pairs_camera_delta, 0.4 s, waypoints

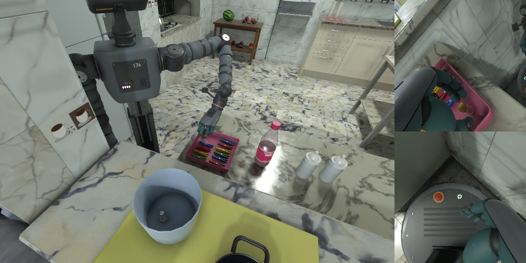R -340 276 1184, 41 8 91, -1 100 -9, 96, tips 15 -12 123, 21 106 124, 4 106 125, -13 107 122, -28 104 102. L 42 6 902, -2 74 67, 65 -50 57, 32, tips 15 -23 124, 23 -70 125, 7 -70 125, -10 -40 66, -21 -39 59. Camera 1487, 2 -74 -67

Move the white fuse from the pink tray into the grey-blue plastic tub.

R: position x=+0 y=+0 z=+0 rotation rx=+0.0 ry=+0.0 rz=-0.1 | L: position x=-1 y=+1 z=+1 rotation rx=-0.1 ry=+0.0 rz=-0.1 thumb thumb_x=+0 thumb_y=+0 thumb_z=+0 index index_x=+0 index_y=+0 index_z=+0 middle middle_x=+0 middle_y=+0 middle_z=+0 ring ring_x=+0 ring_y=+0 ring_z=-1 little little_x=+1 little_y=+0 little_z=+0
